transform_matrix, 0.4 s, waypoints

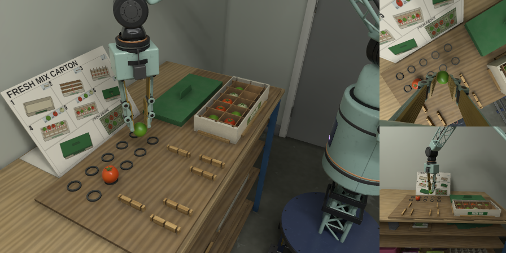R 679 563 154, 2 2 -100, -62 -78 -2, 38. Base. Camera 161 1184 695, 39 -72 -58, -88 -48 1
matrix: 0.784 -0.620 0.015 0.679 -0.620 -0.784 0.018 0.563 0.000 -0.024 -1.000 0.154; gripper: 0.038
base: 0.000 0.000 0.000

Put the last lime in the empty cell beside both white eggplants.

matrix: 0.784 -0.621 0.000 0.619 -0.621 -0.784 0.001 0.425 -0.001 -0.001 -1.000 0.155; gripper: 0.032
